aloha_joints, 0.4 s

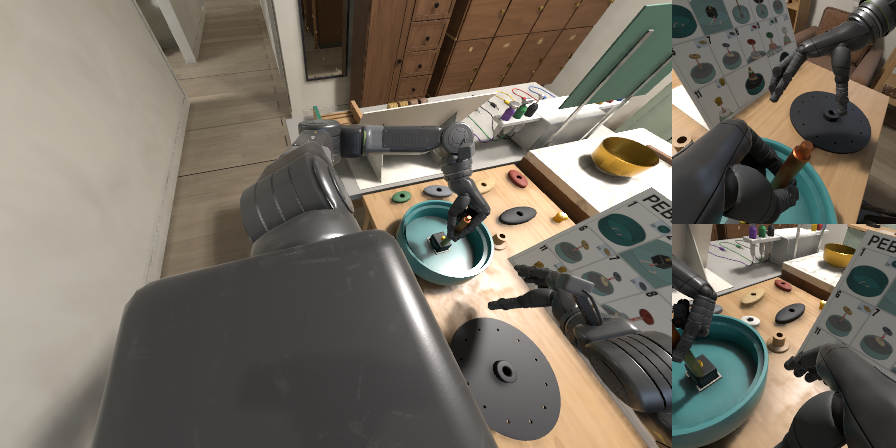R joints 72 21 -89 107 -134 51 -100, 402 120 137, -19 43 -88, 91 42 0, 96, tips 15 -12 123, 21 106 124, 4 106 125, -13 107 122, -28 104 102. L joints 25 64 -28 99 113 -74 -9, 359 261 139, -50 -47 -73, -76 65 10, 0, tips 15 -39 124, 17 -50 125, 6 -44 64, -10 -43 57, -22 -41 52. Torso joints 386. Base. Head 75 56. Camera 10 71 606, 14 53 -83, 96 -26 0
[0.433, 1.109, -0.482, 1.721, 1.970, -1.287, -0.166, 0.00, 0.015, -0.039, 0.124, 0.017, -0.050, 0.125, 0.006, -0.044, 0.064, -0.010, -0.043, 0.057, -0.022, -0.041, 0.052, 1.260, 0.364, -1.558, 1.862, -2.343, 0.891, -1.741, 1.00, 0.015, -0.012, 0.123, 0.021, 0.106, 0.124, 0.004, 0.106, 0.125, -0.013, 0.107, 0.122, -0.028, 0.104, 0.102, 0.386, 0.000, 0.000, 0.000, 1.305, 0.983]

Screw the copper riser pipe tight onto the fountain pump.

[0.425, 1.120, -0.468, 1.719, 1.987, -1.269, -0.135, 0.00, 0.017, -0.050, 0.120, 0.019, -0.038, 0.120, 0.006, -0.045, 0.063, -0.010, -0.043, 0.056, -0.022, -0.042, 0.051, 1.260, 0.363, -1.558, 1.862, -2.343, 0.892, -1.741, 1.00, 0.015, -0.012, 0.123, 0.021, 0.106, 0.124, 0.004, 0.106, 0.125, -0.013, 0.107, 0.122, -0.028, 0.104, 0.102, 0.386, 0.000, 0.000, 0.000, 1.305, 0.983]
